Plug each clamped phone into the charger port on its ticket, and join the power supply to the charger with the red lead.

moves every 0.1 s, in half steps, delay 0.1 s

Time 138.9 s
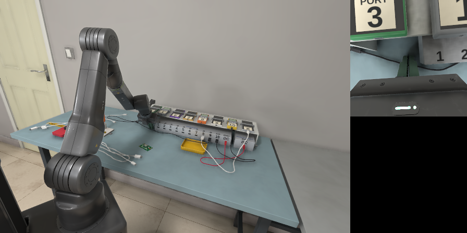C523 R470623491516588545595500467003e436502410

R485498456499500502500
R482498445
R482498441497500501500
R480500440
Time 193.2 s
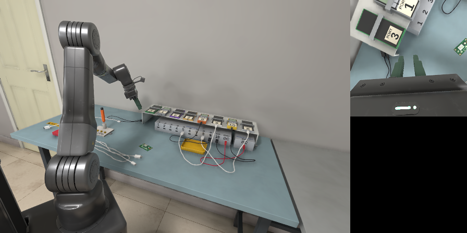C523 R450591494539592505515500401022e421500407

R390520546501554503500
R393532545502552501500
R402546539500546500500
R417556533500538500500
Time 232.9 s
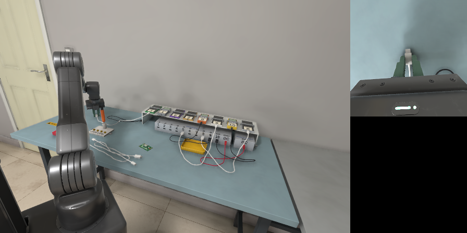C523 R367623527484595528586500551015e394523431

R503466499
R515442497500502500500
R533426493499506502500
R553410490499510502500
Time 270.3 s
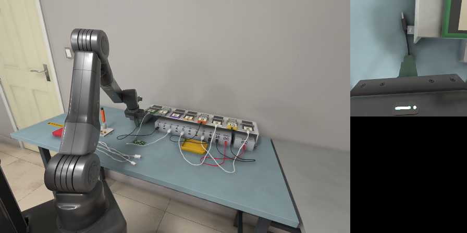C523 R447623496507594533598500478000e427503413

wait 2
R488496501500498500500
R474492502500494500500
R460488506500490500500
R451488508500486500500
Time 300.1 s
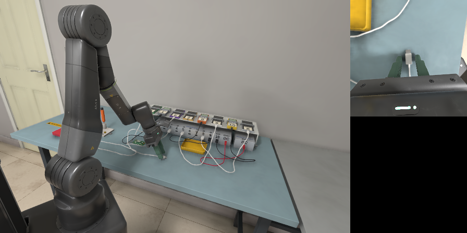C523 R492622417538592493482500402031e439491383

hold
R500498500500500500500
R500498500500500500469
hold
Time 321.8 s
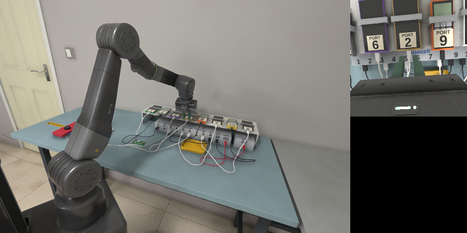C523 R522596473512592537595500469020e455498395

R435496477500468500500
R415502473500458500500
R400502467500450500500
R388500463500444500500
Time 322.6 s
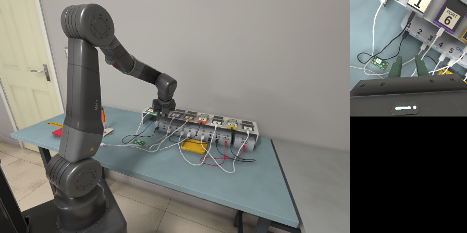C523 R484595461487592537594499534031e440490380

R378504461499438502500
R378504461499438502500
R380504461499438502500
R380504461500438500500
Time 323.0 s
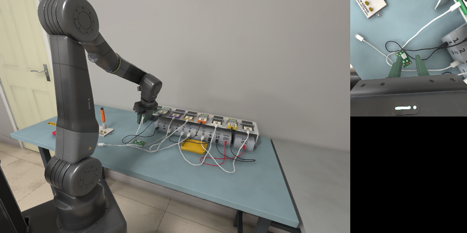C523 R458596453472592527570500572031e433488372

R380506461500438500500
R383510461499440502500
R389518462499442502500
R403528469499450502500
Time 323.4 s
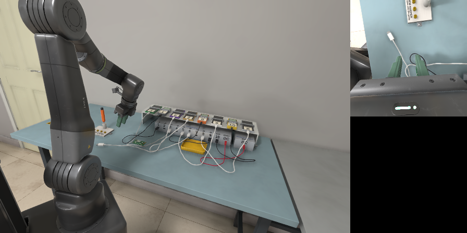C523 R433597444464592512531500595031e429487367

R418536475499458502500
R438546481499468502500
R458550485501478503500
R478546491502488501500
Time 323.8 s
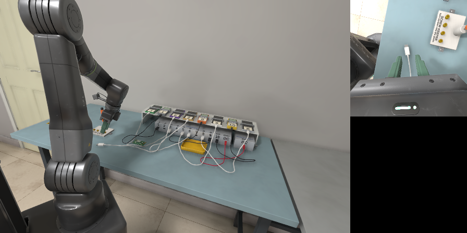C523 R415605439461592500500500600031e426488371

R490536497500494500500
R498520499
hold
hold
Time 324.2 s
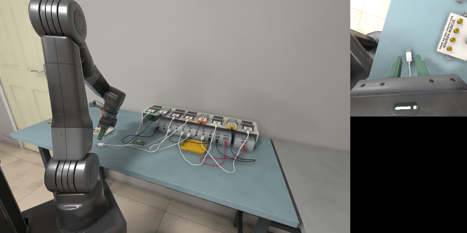C523 R412613438461592497493500600031e425489378

hold
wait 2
R502500501
hold
hold
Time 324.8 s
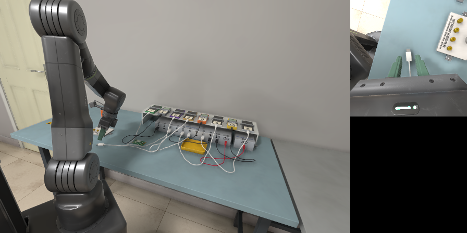C523 R412613438461592497493500600031e425489378

hold
R499510497
R499522497500502500500
R496534498
R495540497502502501500
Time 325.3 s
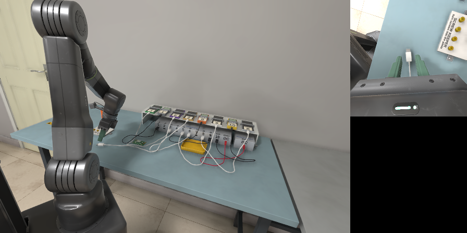C523 R412615438461592497494500600031e425489380

R496536498
R501526498
R501514498
hold
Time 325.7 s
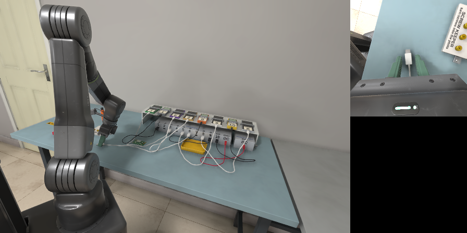C523 R411623438461592498495500600031e424491387

hold
R501498498500500500469
hold
hold
R500500500
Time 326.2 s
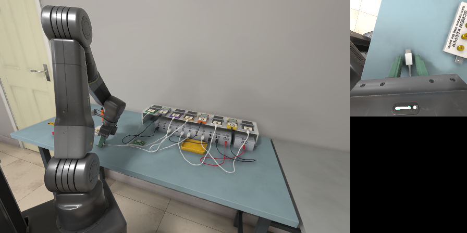C523 R411623437461592498495500600031e424491388

hold
hold
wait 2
R501484498
R504468497500502500500
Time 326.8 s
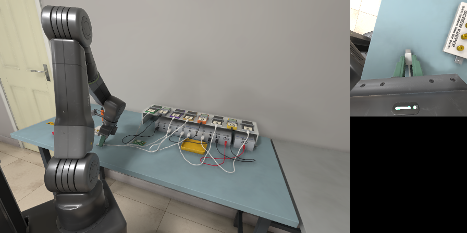C523 R411623438461592498495500600015e424491388

R510452489500508500500
R518444478500514500500
R533440463500524500500
R546438452500534500500
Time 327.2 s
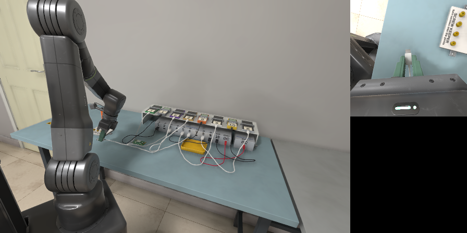C523 R414613435461592501502499600015e426489376

R559432443500542500500
R571428443500546500500
R578432451498548499500
R576440463498546499500
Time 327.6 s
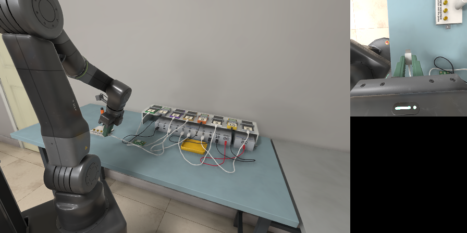C523 R427598423463592514534499594015e426487348

R569452477498538499500
R557464487500530500500
R543476496500522500500
R530484498498516499500
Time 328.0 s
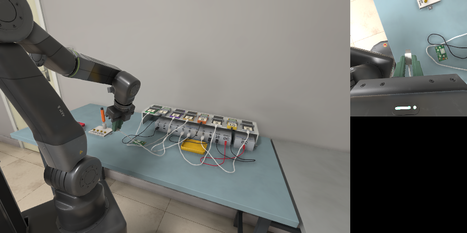C523 R441588418468592523557499582015e420489335

R522488498498512499500
R521488500500510500500
R531484501500516500500
R545480505500524500500
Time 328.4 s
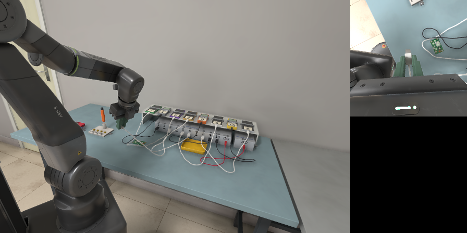C523 R446586418470592526565500576015e417489334

R561478514500536500500
R570478526500544500500
R570484539500546500500
R565490548500546500500
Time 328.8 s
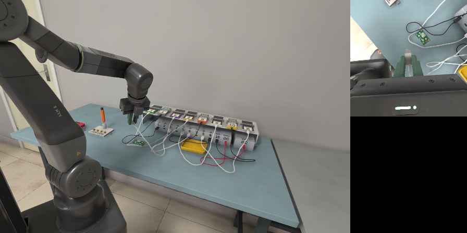C523 R459581422478592533583500555015e416489338

R550498547500538500500
R535502541501530498500
R522502527501520498500
R513502518500512500500
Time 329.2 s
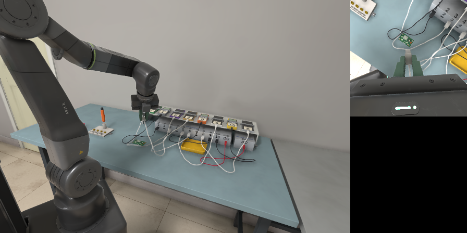C523 R469581431487592537595500532015e420487345

R511502517500510500500
R515504524500514500500
R522510536500522500500
R530518550500530500500
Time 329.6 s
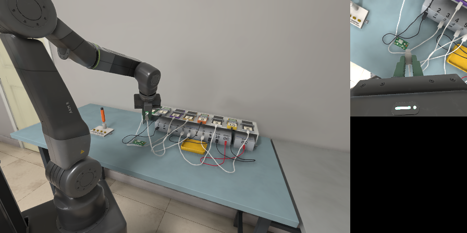C523 R472581436491592538598500522015e423487349

R538534565502538501500
R542550574503544499500
R539572575501544498500
R532588571501540498500
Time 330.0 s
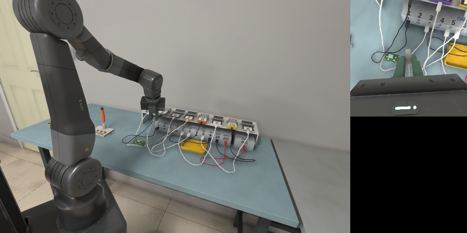C523 R480590450502592540600500493015e430487362

R524598565500534500500
R517596557500528500500
R516578551501520498500
R516560547503512499500
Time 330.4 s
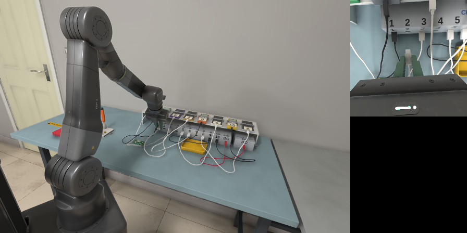C523 R485610464511592537595500470015e438491385

R514540537
R511526526
R504510514
R501502503
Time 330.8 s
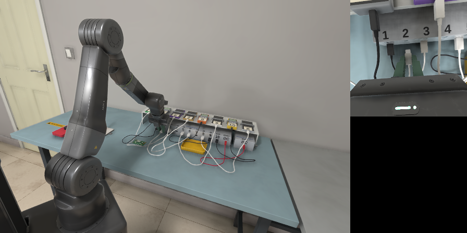C523 R488618472513592538594500467015e443496398

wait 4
R499498497
hold
hold
R501498507
R503498515498500499500
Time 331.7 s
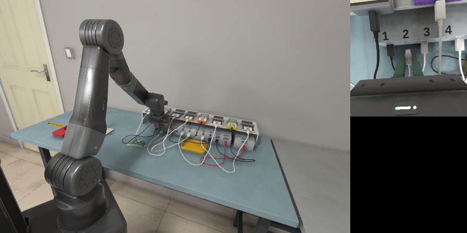C523 R488618472513592538594500467015e443497398

R505498516
R504498514
R504496514
R504498514
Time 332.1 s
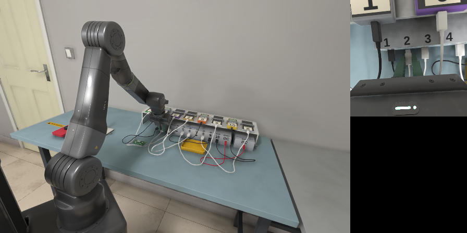C523 R489618475513592537594500467015e444498401

R506498514503500499500
R507500517505500498500
R507500517
hold
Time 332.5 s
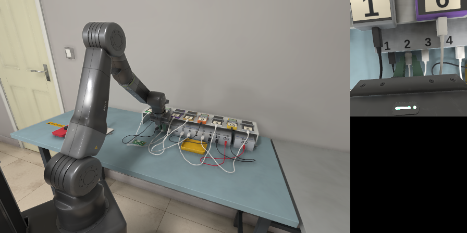C523 R489618476513592537594500467015e444498402

R506498514505500498500
hold
R506498514
R507498517506500497500
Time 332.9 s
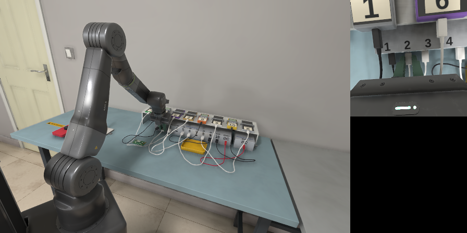C523 R489618477513592537594500467015e444498402

R508498520
R507498524508500498500
R508498527
R509498525509500496500
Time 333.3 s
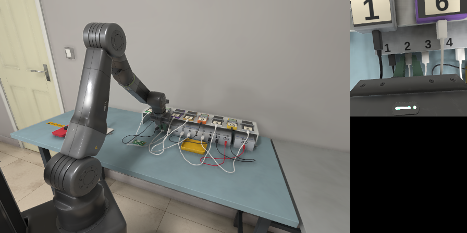C523 R489618478513592537594500467015e444499402

hold
hold
R504498509505500498500
R501498498500500500500
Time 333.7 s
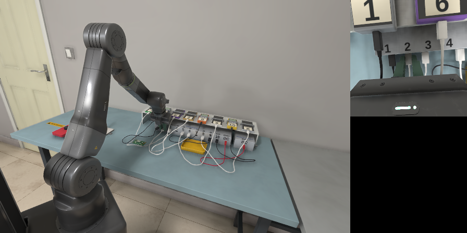C523 R489618478513592537594500467015e444499403

R499498497
R499498497
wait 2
R499498497500498500510
hold
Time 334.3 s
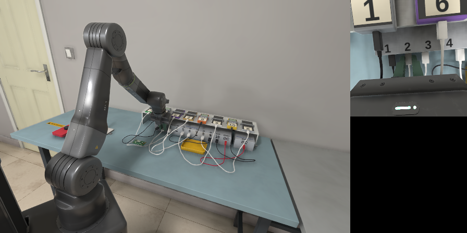C523 R489618478513592537594500467015e444498402

R499498497500500500500
hold
hold
hold
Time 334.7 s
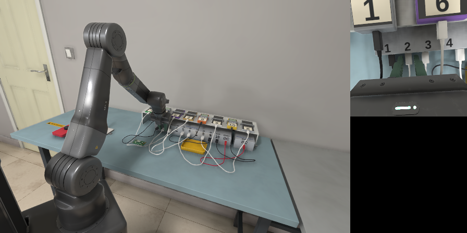C523 R489618477513592537594500467025e444498402

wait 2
R498484492
R496468482
R499448463
R506436446
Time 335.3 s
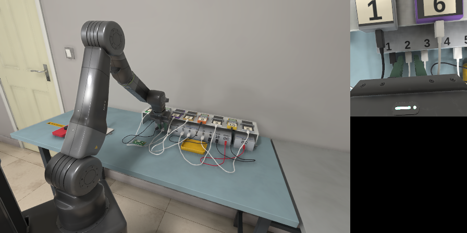C523 R489615476513592537594500467025e443497399

R512424425
R518418410500500500540
R521414405500500500540
R521414405500500500540
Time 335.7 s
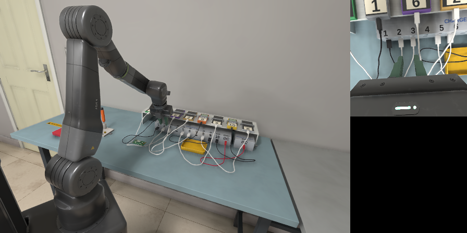C523 R491600461513592538594500467025e438490380

R523414406500500500540
R522418407499500502540
R519426417
R517438430
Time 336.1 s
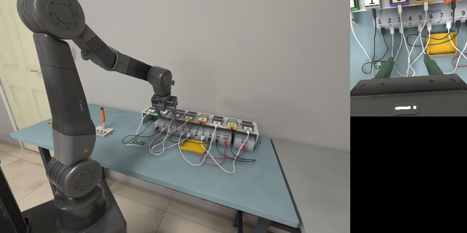C523 R496582441513592538594500467079e430487360

R514454448
R509468466
R504484484
hold
